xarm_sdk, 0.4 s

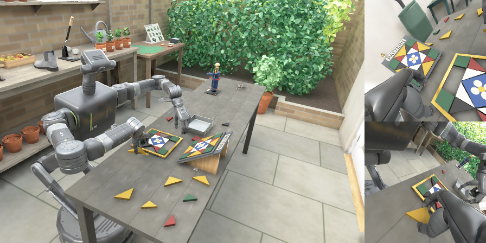R 346 8 66, -1 -1 -100, -32 95 -1, 36, tips 15 20 124, 24 71 126, 6 72 125, -10 42 56, -22 42 51. L 459 275 87, -1 0 -100, -87 50 1, 59, tips 15 -10 124, 24 -84 125, 7 -84 126, -10 -41 64, -22 -39 57. Base. Camera 960 -853 823, -35 80 -48, 90 43 7
right.set_servo_cartesian([346.3, 7.5, 66.3, -179.7, -0.6, -161.1])
right.set_gripper_position(323)
right.move_thumb(14.9, 20.5, 124.1)
right.move_index(23.7, 71.5, 125.5)
right.move_middle(5.9, 72.4, 125.1)
right.move_ring(-10.2, 41.7, 56.0)
right.move_little(-21.8, 41.6, 50.6)
left.set_servo_cartesian([459.3, 274.6, 87.4, 179.7, -0.1, -119.8])
left.set_gripper_position(523)
left.move_thumb(15.4, -9.6, 124.4)
left.move_index(24.0, -83.7, 125.0)
left.move_middle(6.6, -83.6, 125.5)
left.move_ring(-9.7, -40.5, 64.2)
left.move_little(-21.6, -39.1, 57.5)
base.move(0.0, 0.0, 0.0)

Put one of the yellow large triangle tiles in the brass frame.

right.set_servo_cartesian([359.2, 102.6, 49.6, -184.7, 0.2, -178.3])
right.set_gripper_position(191)
right.move_thumb(15.0, 34.4, 121.2)
right.move_index(22.7, 64.4, 124.2)
right.move_middle(6.0, 65.2, 123.0)
right.move_ring(-10.1, 43.2, 55.3)
right.move_little(-21.1, 40.8, 51.0)
left.set_servo_cartesian([458.7, 275.0, 86.4, 179.8, 0.1, -120.0])
left.set_gripper_position(529)
left.move_thumb(15.4, -9.7, 124.4)
left.move_index(23.9, -83.9, 125.0)
left.move_middle(6.5, -83.8, 125.6)
left.move_ring(-9.7, -40.6, 64.9)
left.move_little(-20.6, -39.0, 59.2)
base.move(0.0, 0.2, 0.0)
